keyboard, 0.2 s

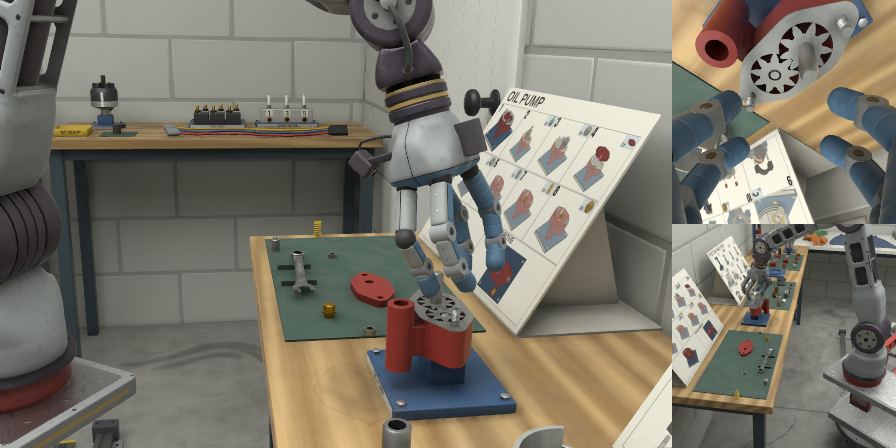R 125 214 629, 28 94 -19, 56 0 83, 55, tips 18 -35 146, 18 37 147, -18 34 146, -18 -34 147. Camera 343, 0 26 96, 100 -2 0

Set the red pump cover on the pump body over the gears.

> a9 r11 w40 k1 q6 l2 z18 thumb 0 -7 0 index 0 6 0 middle 0 7 0 ring 0 -7 0
